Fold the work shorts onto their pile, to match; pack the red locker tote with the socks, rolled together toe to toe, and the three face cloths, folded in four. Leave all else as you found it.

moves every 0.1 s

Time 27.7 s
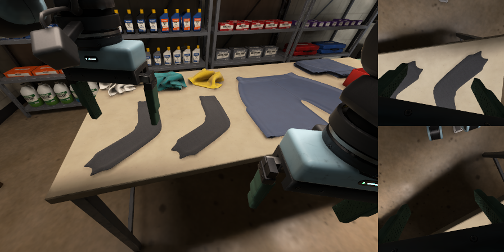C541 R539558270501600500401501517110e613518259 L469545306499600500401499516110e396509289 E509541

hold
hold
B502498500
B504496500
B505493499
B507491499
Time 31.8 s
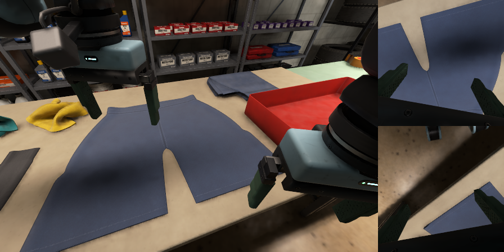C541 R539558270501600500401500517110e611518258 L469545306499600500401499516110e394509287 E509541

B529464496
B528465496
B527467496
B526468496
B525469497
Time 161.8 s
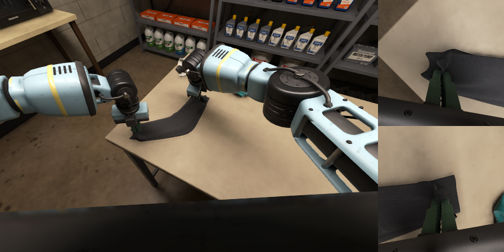C555 R513623378511596525539472588004e552553305 L448623331491600498598509518004e393545289 E497554

R500504500 L498505500
R500504500 L498505500
L499503500
hold
hold
L500500499500501500496
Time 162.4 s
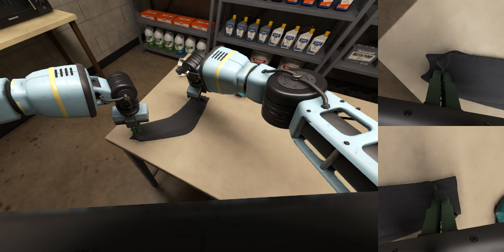C555 R513624378511596525539472588004e551554305 L448624331491600499598509519004e393546289 E497554

R500500500500500500508 L500500500500501499506
L499500500500501499500
R500499500500500500511 L499500500500501498508
R501498501 L499499500501502498500
R501496501500500500508 L499499500501502497510
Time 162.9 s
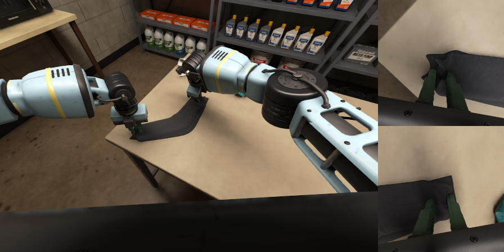C555 R513624379511596525539472588022e552553305 L447624331494600499598506516018e391546288 E497554

R501495501 L499498500501501496500
R500494502500500500507 L499498499501500495510
R501491502 L499497500501499494500
R501488502500500500504 L498497500501498493504
R502484500 L499498500501499495500
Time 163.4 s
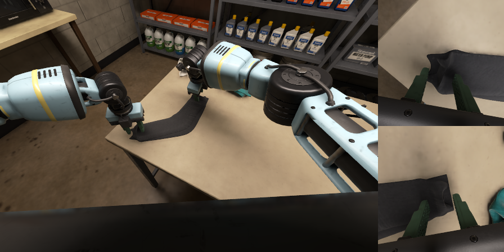C555 R514619379511596525539472588041e552551305 L447623331504600501599496517042e387547284 E497554

R504480495 L500500500500499497500
R509472488 L501500500500500498500
R515467482500500500504 L500500500
R518467478500500501500 L500500499500500500500
R519472476500500502500e542475497
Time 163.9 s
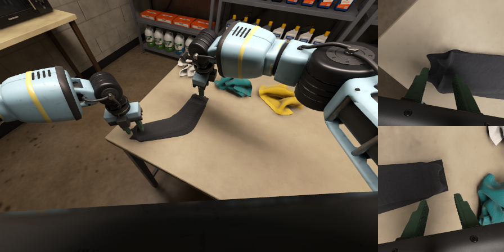C555 R518606374511596526539472588045e568541306 L447623331507600501598493517042e385547283 E497554

R519476476502499504500e546479493
R520480477503498506500
R520482477504497508500
R521483477504497508503
R522483476504497508500
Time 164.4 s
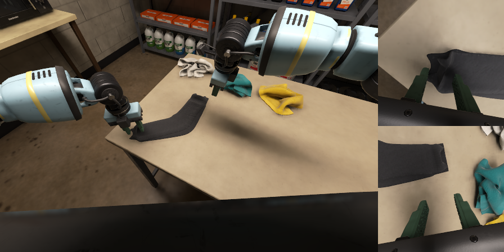C555 R528594361501595532539470587045e593533300 L447623331507600501598493517042e385547283 E497554

R523484476504497507500
R525485475505497507500
R526487474505497508500
R528490473504497508500
R529492473504497507500
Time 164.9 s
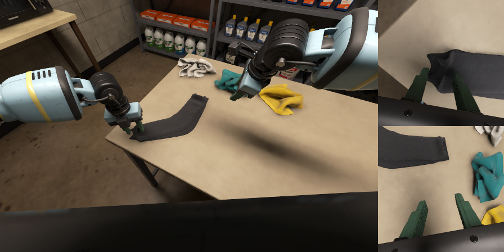C555 R543586346484590541538467586048e618533285 L447623331507600501598493517042e385547283 E497554

R526494475504497506500
R521496479503498506500
R516498485502499504500
R512499490501499503500
R507500495
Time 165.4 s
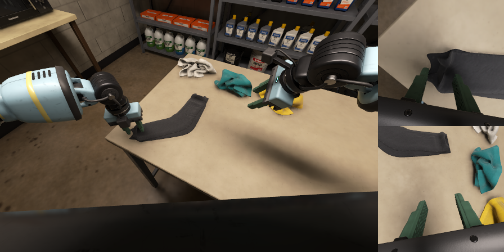C555 R553584336475585546538466586048e631536269 L447623331507600501598493517042e385547283 E497554

hold
hold
R499500500
hold
L500502500
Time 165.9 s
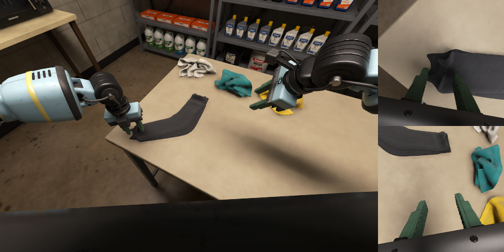C555 R554584335474585545538466586048e632536268 L447623331507600501598493517042e385547283 E497554

L500503500
L499506500
L499507500
L499507500
L500506500
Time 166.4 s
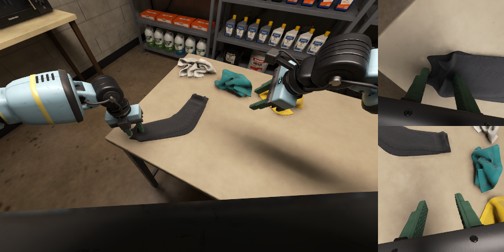C555 R554584335474585545538466586048e632536268 L446626331507600501598493517042e385549283 E497554

L500505500
L499504500500500500503e501498501
L499503500500500500503
hold
L500503500500500500497
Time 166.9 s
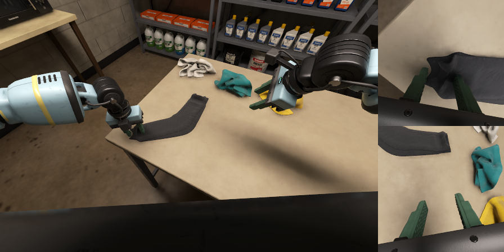C554 R554584335474585545538466586048e632536269 L446627331507600501598493517045e386548284 E497554

hold
hold
hold
L501502500500500500496
L502502500500500500490
L503502500
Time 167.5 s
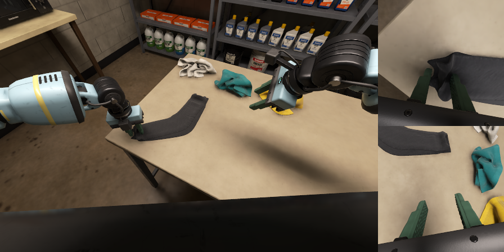C555 R554584335474585545538466586048e632536268 L447627331506600501598494517032e386548284 E497554

L503502500500500499494
L503502501
L502502501500500500495
L503502500
L502502500500500500494
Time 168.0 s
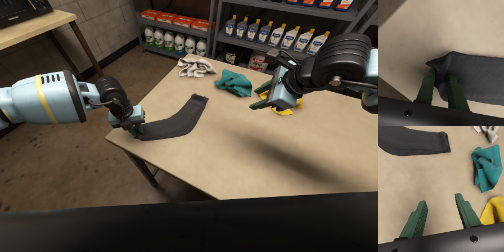C554 R554584335474585545538466586048e632536268 L448627331507600501598493517021e387549284 E497554

L503502500
L502502500500500500495
L502502501
L502503501500500500496
L503502500
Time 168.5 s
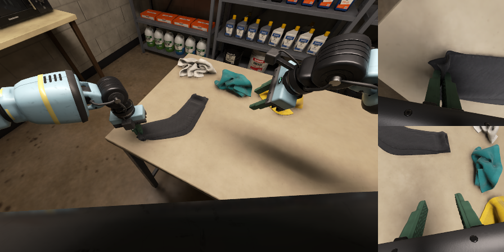C554 R554584335474585545538466586048e632536269 L449627332507600501598493517005e388549285 E497554

L503503500
L503503500
L503503500
L502503500
hold
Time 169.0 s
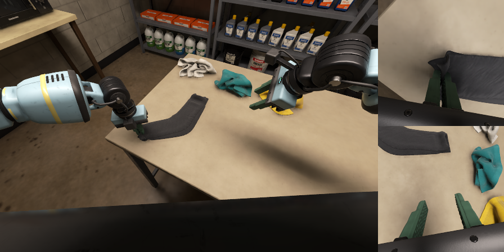C554 R554584335474585545538466586048e632536269 L450627332507600502598493517005e388549286 E497554

hold
L501499500
L501496500
L502491500
L503486500
L504483501
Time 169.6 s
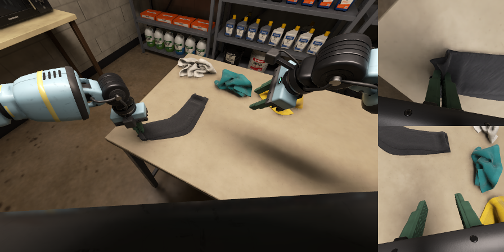C555 R554584335474585545538466586048e632536268 L451624332507600502598493517005e388547285 E497554

L505482501
L506482501
L506483500
L506485501
L505487501
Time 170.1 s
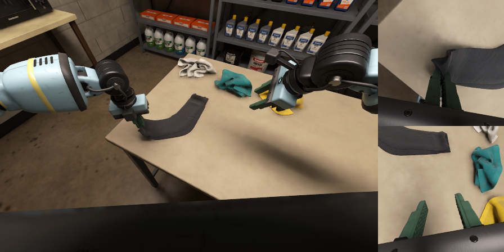C555 R554584335474585545538466586048e632536268 L454615332507600501598493517005e389543286 E497554

L504491501
L504494500
hold
L501499500
hold
hold
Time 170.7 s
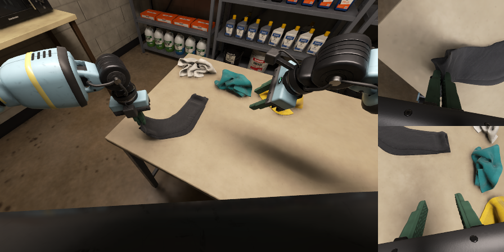C555 R554584335474585545538466586048e632536268 L456611332507600501598493517005e390542287 E497554

R500500500501499500500 L503496501
R499499501502498500500 L506492502500500501500
R497499502503496500500e501498499 L510486502
R496498502504495499500 L514483502499501501500e512488507
R496497502504494499500 L516480503499501502500
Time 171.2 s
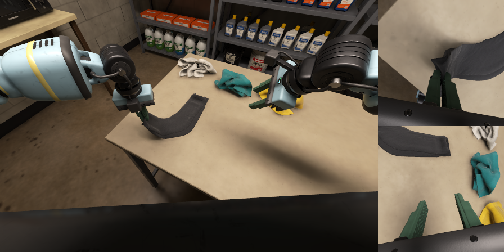C555 R553583336472584547534462586048e632536268 L460606333506600501598494516005e394539289 E497554

R495497503504494500500 L517477504500501502500
R495498503505494500500 L518477503500501502500
R495496503505493499500 L518476503500501501500
R495496502505493499500 L517476503499501501500
R494496503505493500500 L517476503499502502500
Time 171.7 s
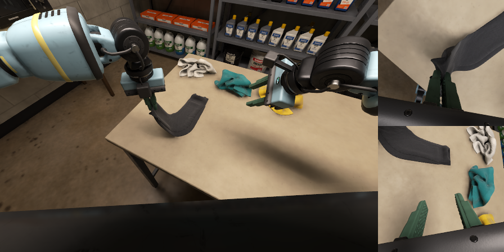C555 R550582337467579551521454586048e632536268 L470592335502600500599498514005e403533293 E497554

R494496503505494500500 L517476503
R495495503505494499500 L517476503500501502500
R494495502506493499500 L516475503500502502500
R494495503507492499500 L517475503500504501500
R494495503508491498500 L517475504500506501500
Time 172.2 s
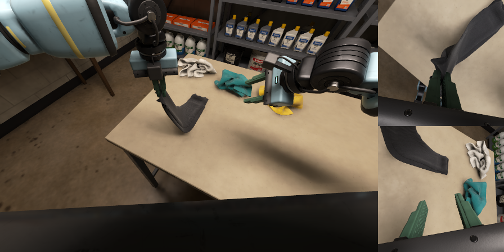C555 R547579339461574555509444582048e632537268 L479579337499600500600501509005e413526296 E497554

R493494503509491498500 L518474504500507501500
R493493503509491498500 L518473504500507501500
R493493503509491498500 L517473503500506502500
R493493503509491498500 L517473503500506502500
R493493503509491499500 L517475503500507501500
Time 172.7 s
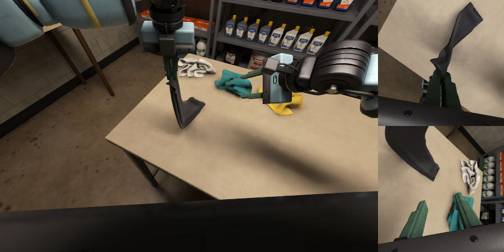C555 R543575341455566559493431572048e633537268 L489564339496600500600504497005e425519297 E497554

R493492502509491499500 L515476503500507501500
R493491502509491498500 L513476502500507501500
R493491502509491498500 L512477502501508501500
R493491502510491498500 L511480502501509502500
R494491501512491497500 L509481501501512502500
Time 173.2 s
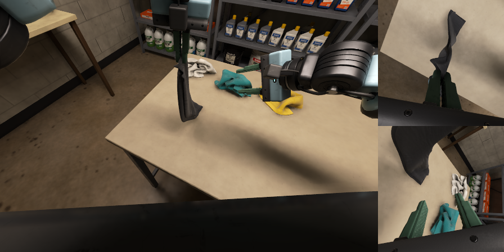C555 R540571342447559562481421558048e633538267 L495553340494600501599506484005e435513296 E497554

R494490501513491496500e500497499 L508481501501514502500
R493490501513492496500 L507482501501515502500
R493490502513492497500 L508482501502515502500
R494489501513491497500 L507483501502515502500
R494489501513491497500 L507484500501516502500e512486493
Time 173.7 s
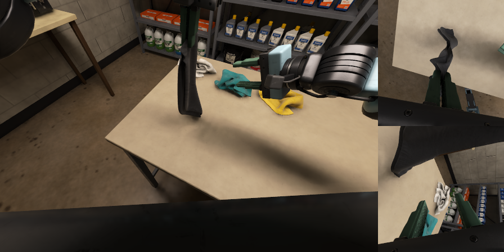C555 R536565343440546565466411531048e633537266 L499543340491599506589510455005e443508294 E497554

R494489500513492497500 L506485500501516502500e511484492
R494489500513492496500 L506485500501515502500e511488493
R494488499513492496500 L505486501501515502500e509492494
R495489499513492497500 L505488501501515502500
R495489498513492497500 L504489500502515502500
